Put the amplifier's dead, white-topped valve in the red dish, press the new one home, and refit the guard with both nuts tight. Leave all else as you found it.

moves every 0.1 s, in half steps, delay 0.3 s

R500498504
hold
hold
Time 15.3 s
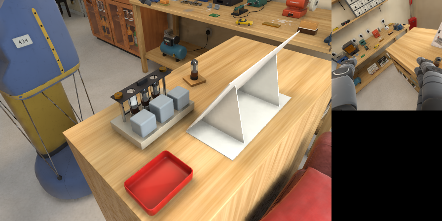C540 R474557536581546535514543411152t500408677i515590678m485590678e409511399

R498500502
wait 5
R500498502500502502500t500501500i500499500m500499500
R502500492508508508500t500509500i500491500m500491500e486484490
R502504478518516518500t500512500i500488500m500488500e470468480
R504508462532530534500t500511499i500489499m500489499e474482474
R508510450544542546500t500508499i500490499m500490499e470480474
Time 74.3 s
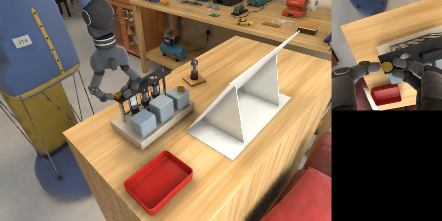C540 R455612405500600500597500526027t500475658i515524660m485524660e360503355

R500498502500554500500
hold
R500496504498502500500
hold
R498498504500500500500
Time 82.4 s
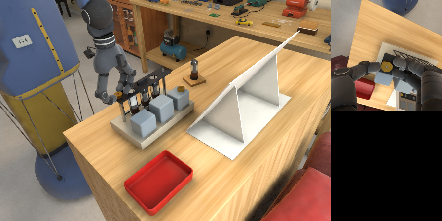C540 R455612405501600500561499579027t500474659i515524660m485524660e359500357

R500498504500594500500e506522488
R500498502500594500500
R500498502500594500500
R500498502500590500500e504522490
R500496504500558500500
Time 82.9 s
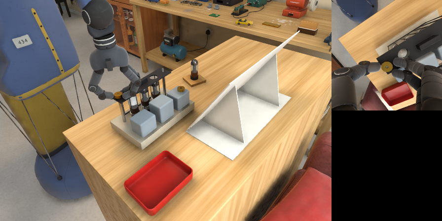C540 R455612405501600500600499502027t500474659i515524660m485524660e360505354

R498496504500522500500
hold
hold
Rt500504500i500496500m500497500
R500500502t500506500i500495500m500495500e502494504
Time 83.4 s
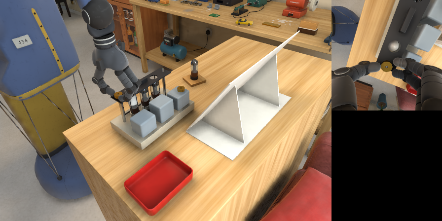C540 R455612405501600500591500459027t500474659i515524660m485524660e360508353

Ri500495500m500495500e500486508
Rt500499500i500495500m500495500
Rt500498499i500495500m500495500
Ri500495500m500495500
R500498502500498500500i500500499m500495500
R498498504498486500500i500501500m500495500
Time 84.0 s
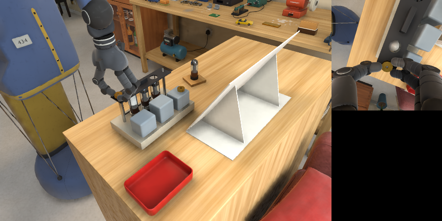C540 R455612405500600500591500459019t500477659i515518660m485518660e360506354

R498498504498468500500t500503499i500498499m500499499
R500498504500442500500t500506498i500494498m500498498e500490506
R500498504500418500500t500509497i500492497m500495497
R500496504500404500500t500509496i500492496m500494496e496482510
R498496502500404500500t500510496i500492497m500493497
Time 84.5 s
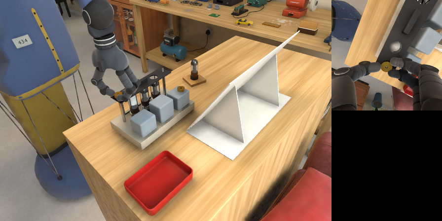C540 R455612405500600500597500475017t500476658i515517660m485514660e360504355

R498496504500404500500t500509496e496482510
R498496502500404500500
R498496504500402500500i500491496e498480514
R498498504500404500500
R498498504500404500500e498480514
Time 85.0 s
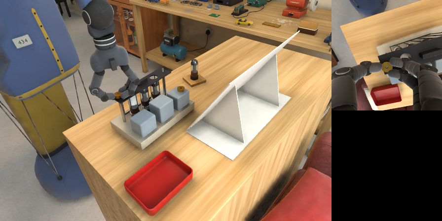C540 R455612405500600500581500559014t500478658i515516660m485514660e359499358

R498496502500404500500
R498496502498404500500e498478514
R498498502500404498500
R498496502500404500500e496478516
R496498500500404500500
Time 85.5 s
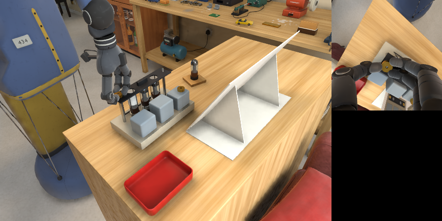C540 R455612405500600501503499600014t500478658i515516660m485514660e358492363

R498496502500404500500e498476520
R498496502500404500500
R498498500500404498500e498476520
R498496500500400498500
R498496500500400500500
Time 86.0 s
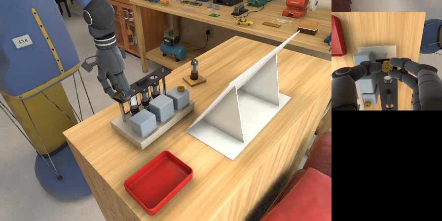C540 R455612405500600501423499564014t500478658i515515660m485514660e358485368

R498498500500400500500e498476526
R498496500500402498500
R498496500500400498500
R498498500500400500500e502476528
R500496500500400500500
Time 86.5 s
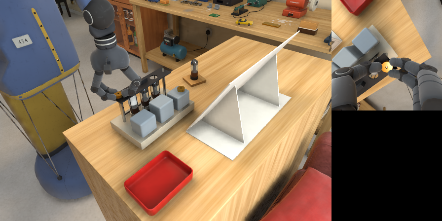C540 R455612405500600500403500475014t500478658i515515660m485514660e357478375

R500496502500400500500
R498496502500398500500e502476532
R498496502500398500500
R498496502500400500500e504476536
R498496502500400500500
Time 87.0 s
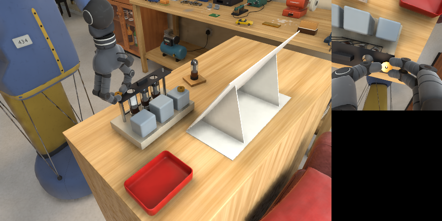C540 R455612405500600500463500407014t500477658i515515660m485513660e357471384

R498496502500424500500
R498496502500466500500
hold
hold
R498496502500504498500t500506497i500495497m500495497
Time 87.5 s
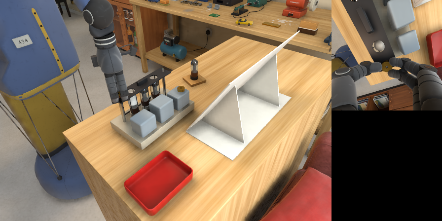C540 R455612405500600499542500409014t500477658i515515660m485513660e358465392

R500496502500510500500t500502499i500498499m500499499e500518474
R500498502500526500500t500499500i500501500m500501500e500538446
R500498504500544500500t500498500i500502500m500502500e500556424
R498498502500570500500t500497500i500503500m500503500e502560424
R500498502500588500500t500496500i500505500m500505500
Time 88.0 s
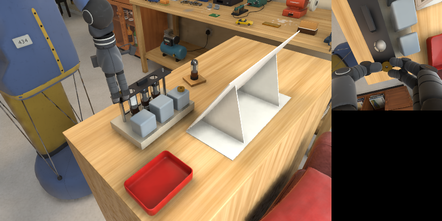C540 R455612405500600500538500408016t500477659i515516660m485514660e357469387

R500498504500598500500t500495500i500508499m500508499
R500498506500600500500i500506500m500507500
R500498504498600500500t500501500i500503500m500504500e506530474
R500498502498600500500t500504500
R500498504500600500500e506528476
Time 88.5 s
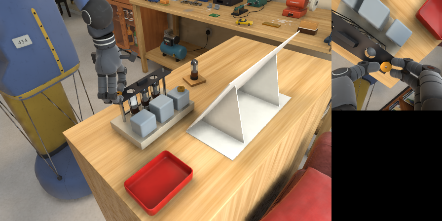C540 R455612405500600501466501406028t500471659i515523660m485521660e357481372

R500498502500598500500
R500498502500600500500
R500498502500600500500e506530478
R500498504500598500500
R500496504500598500500
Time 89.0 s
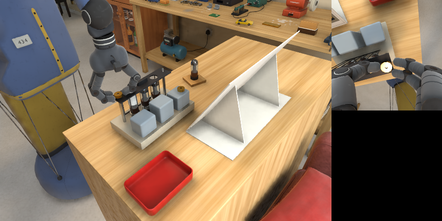C540 R455612405501600500404501473027t500474659i515524660m485523660e357488366

R500496504500600500500e506528482
R500500502500596502500
R500498502500594502500e508524486
R500498502500596500500
R498498504498596500500
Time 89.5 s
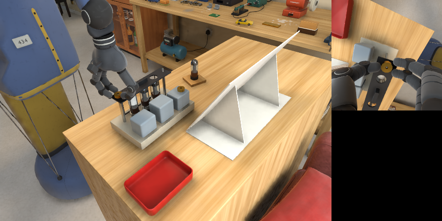C540 R455612405501600500421500561027t500474659i515524660m485523660e358495361

R498498504500594500500e506524486
R500498502500594500500
R500496502500594500500
R500498504500594500500e506522490
R500498504500594500500
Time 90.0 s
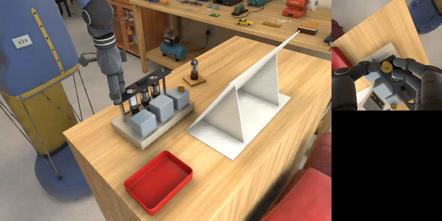C540 R455612405501600500499500600027t500474659i515524660m485523660e359501357

R500498504500594500500
R500498502500594500500e506522490
R500498502500594500500
R500496502500590500500
R498498502500588500500e502494504
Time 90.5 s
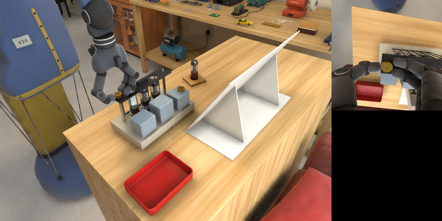C540 R455612405501600500578499563027t500474659i515524660m485523660e360506354

R498498502500588502500e500480512
R500496504500592500500
R500498502500574500500e502516492
R500498502500534500500
hold
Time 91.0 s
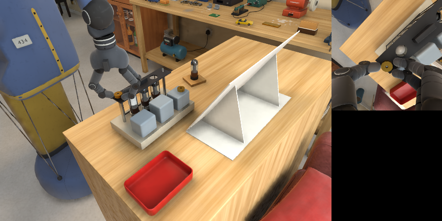C540 R455612405500600500598500482027t500474659i515524660m485523660e360506354

hold
hold
R500498502t500505500i500495500m500495500
Re498492504
Rt500499500i500495500m500495500
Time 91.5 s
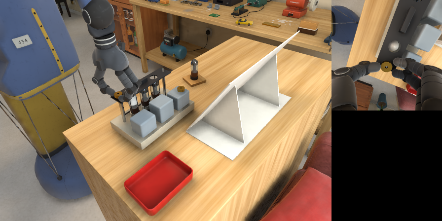C540 R455612405500600500591500459027t500474659i515524660m485523660e361507354

R500498502i500495500m500495500
Ri500495500m500495500
Ri500495500m500495500
R498498504498492500500i500495500m500495500
R498498504498476500500t500504499i500499499m500499499e500492504
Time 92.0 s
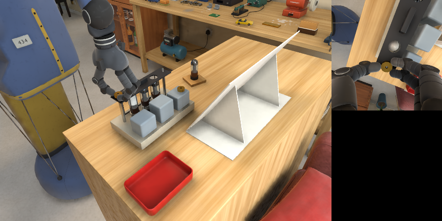C540 R455612405500600500591500459020t500474659i515517660m485516660e360505354

R498498504500452500500t500507498i500497498m500497498
R498498504500426500500t500510496i500494496m500495496e496488506
R498498502500410500500i500493496m500494496
R500496502500404500500t500509496i500491496m500493497e496482510
R500496504500404500500
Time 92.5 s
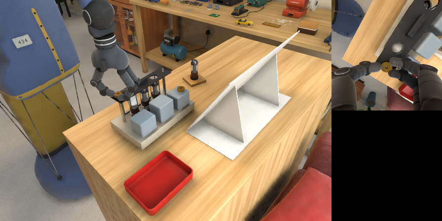C540 R455612405500600500600500492016t500477659i515516660m485514660e360503356

R498496502500404500500e496480510
R498496502500404500500m500493497
R498496502500404500500e496480512
R498496502500402500500
R498496502500402500500e496480516
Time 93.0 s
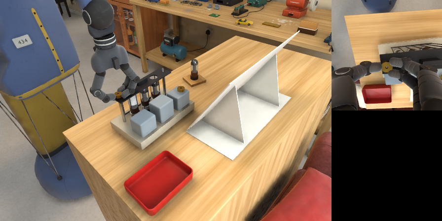C540 R455612405500600500568500574014t500478658i515515660m485514660e359497359

R498498502500404500500
R498496502500404500500e498478516
R498496502500406500500
R498498502500406500500e498478516
R498496500500404500500
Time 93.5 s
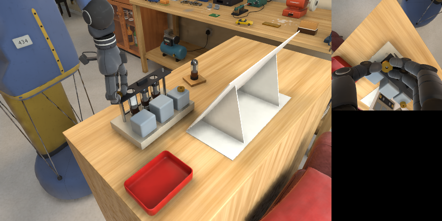C540 R455612405500600500482500598014t500478658i515515660m485514660e358491364

R498496500500404500500e498478520
R498496500500404498500
R498496500500402498500e498476522
R498496500500400500500
R498496500500400500500
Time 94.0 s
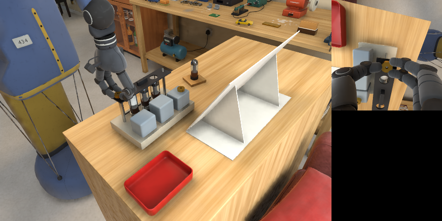C540 R455612405500600500412500547014t500478659i515515660m485514660e357484369

R500496500500400500500e500476526
R498496500500400500500
R500496502500402500500e500474530
R500496500500400500500
R500496502500400498500e500476530
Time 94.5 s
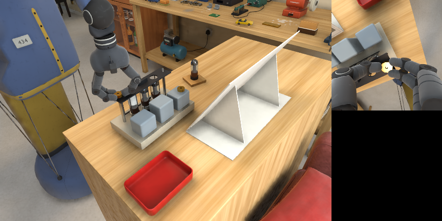C540 R455612405499600500411499455014t500477659i515515660m485513660e358476378

R500496502502398500500
R498496502502400500500
R500496502500400500500e504476536
R498496502500400500500
R498496502500412500500
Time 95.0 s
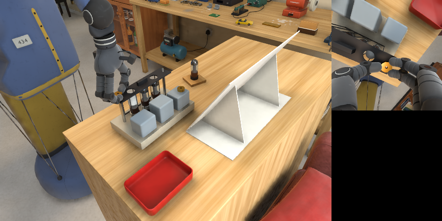C540 R455612405500600500484500401014t500477659i515515660m485513660e357469386

R498496502500450500500
hold
hold
R498496504500506498500i500493496m500494497
R500496504500512498500t500504499i500497499m500497499e500516474
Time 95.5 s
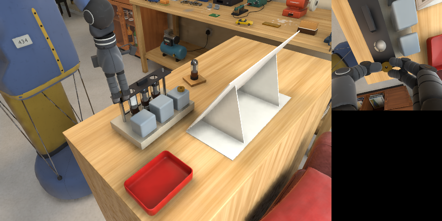C540 R455612405500600500543500410014t500477659i515515660m485513660e358465394

R500496504500526500500t500499500i500501500m500501500e500536446
R500498502500544500500t500498500i500501500m500501500e500556424
R500498502500568500500t500497499i500503499m500502499e502560424
R498498504500588500500t500496499i500504499m500503499
R500498504500598500500t500495500i500508500m500509500
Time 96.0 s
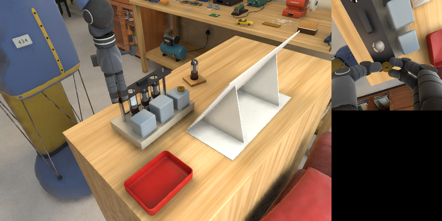C540 R455612405500600500525500403017t500476659i515516661m485515661e357471384

R500498504500598502500t500497500
R500498504500598502500t500501500i500504500e508530476
R500498502498600500500t500504500m500502500
R500498502498600500500
R500498502500600500500e506530474
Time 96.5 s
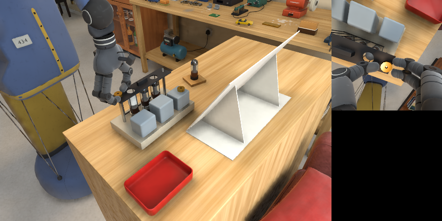C540 R455612405500600501441500419030t500471659i515524660m485523660e357481372

R500498504500598500500
R500498504500598500500
R500498504500600500500e506530478
R500498502500600500500
R498496502498598500500
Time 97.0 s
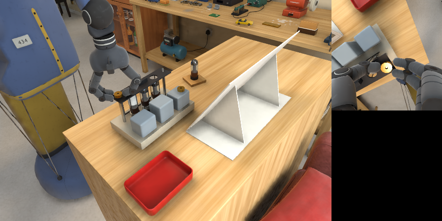C540 R455612405500600501400500500027t500474659i515524660m485524660e357488365

R498498504500598500500e506526482
R500498504500596500500
R500498502500596502500
R500498504500594502500e508526486
R500498502500594500500
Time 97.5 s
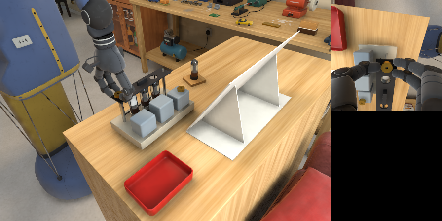C540 R455612405501600500441500580027t500474659i515524660m485524660e358495360

R500496504500594500500e504524486
R498498502500596500500
R500498504498594500500e506522488
R500500502498594500500
R500498504500594500500e506522490
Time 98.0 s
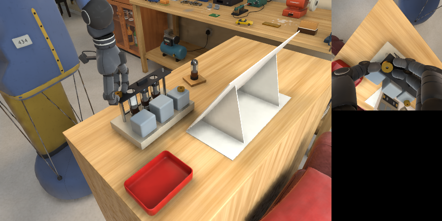C540 R455612405501600501526499597027t500474659i515524660m485524660e359501356

R500498502500594500500
R500496502500596500500
R500498502500596500500e506522490
R500498504500594500500
R500498504500590500500e500494504
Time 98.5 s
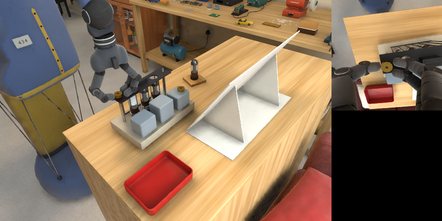C540 R455612405501600500591499541027t500474659i515524660m485524660e360507354

R498498502500588500500e498484508
R498494504500568500500
R500496502500532500500
hold
R500498502
